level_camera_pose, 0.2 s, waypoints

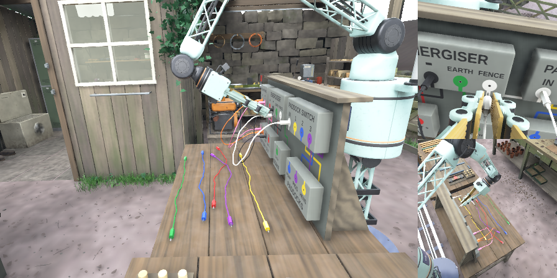R 197 192 906, 87 50 -1, -1 0 -100, 13. Camera 494, -1 32 95, 100 4 0
R549548477587550499499500400013

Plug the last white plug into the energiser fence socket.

R550548476587550499499500400000
